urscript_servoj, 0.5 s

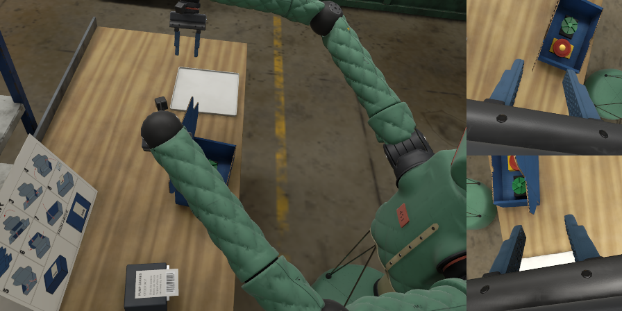R joints -41 119 54 73 138 -94 -69, 784 -580 1216, 8 51 -86, 99 -16 -1, 50. L joints 110 13 -84 68 124 -82 -40, 850 -173 1216, -8 -51 -86, -99 16 0, 50. Torso joints 514. Base. Camera 859 514 2019, -16 -62 -76, -99 13 10
servoj([-0.7074, 2.0796, 0.9352, 1.2738, 2.4098, -1.6435, -1.2022]) # right
rq_move(140) # right
servoj([1.9175, 0.2230, -1.4631, 1.1787, 2.1704, -1.4382, -0.6914]) # left
rq_move(140) # left
set_torso([0.514])
set_base([0.000, 0.000, 0.0000])

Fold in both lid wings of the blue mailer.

servoj([-0.7109, 2.0731, 0.9345, 1.2665, 2.4106, -1.6467, -1.2128]) # right
servoj([1.9195, 0.2100, -1.4662, 1.1700, 2.1683, -1.4392, -0.6879]) # left
set_base([0.041, 0.117, -0.1239])
